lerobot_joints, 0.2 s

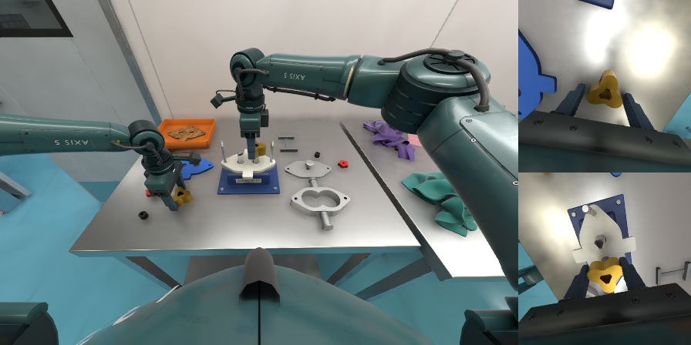R joints 103 4 -99 65 -75 88 -30, 520 21 130, 0 0 -100, 100 1 0, 52. L joints 110 51 -125 109 -84 67 -35, 431 246 17, 0 0 -100, -100 -1 0, 68. Torso joints 365. Base. Head 0 45. Camera 111 0 436, 71 0 -70, 0 -100 0
{"right_j1.pos": 102.6, "right_j2.pos": 3.6, "right_j3.pos": -99.2, "right_j4.pos": 65.1, "right_j5.pos": -75.1, "right_j6.pos": 88.0, "right_j7.pos": -30.4, "right_grip.pos": 47, "left_j1.pos": 109.6, "left_j2.pos": 50.6, "left_j3.pos": -125.4, "left_j4.pos": 109.5, "left_j5.pos": -84.5, "left_j6.pos": 67.3, "left_j7.pos": -35.3, "left_grip.pos": 62, "t1.pos": 365.1, "forward.pos": 0.0, "left.pos": 0.0, "turn_left.pos": 0.0, "pan.pos": 0.0, "tilt.pos": 44.7}

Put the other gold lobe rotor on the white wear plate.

{"right_j1.pos": 101.9, "right_j2.pos": 3.6, "right_j3.pos": -99.5, "right_j4.pos": 65.4, "right_j5.pos": -75.7, "right_j6.pos": 87.3, "right_j7.pos": -30.1, "right_grip.pos": 38, "left_j1.pos": 109.6, "left_j2.pos": 50.7, "left_j3.pos": -125.4, "left_j4.pos": 109.5, "left_j5.pos": -84.6, "left_j6.pos": 67.3, "left_j7.pos": -35.3, "left_grip.pos": 62, "t1.pos": 365.2, "forward.pos": 0.0, "left.pos": 0.0, "turn_left.pos": 0.0, "pan.pos": 0.0, "tilt.pos": 44.7}
